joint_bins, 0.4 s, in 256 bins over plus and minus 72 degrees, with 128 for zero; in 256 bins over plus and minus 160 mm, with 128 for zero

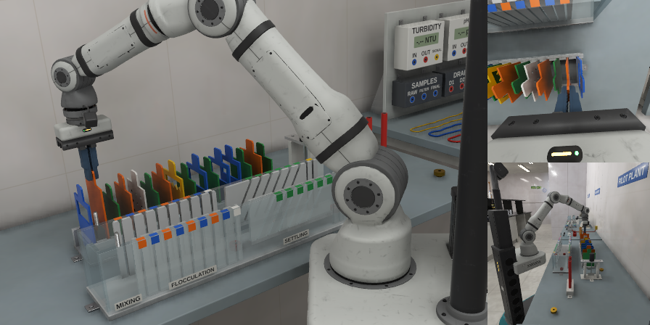R joints 16 35 80 0 65 33, 646 -173 990, 0 -1 -100, 76 65 0, 3. Torso joints 461. Base. Camera 138 931 1422, 14 -93 -35, -99 -13 -7

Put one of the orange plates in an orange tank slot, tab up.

128 122 112 128 150 128 0 128 128 128 128
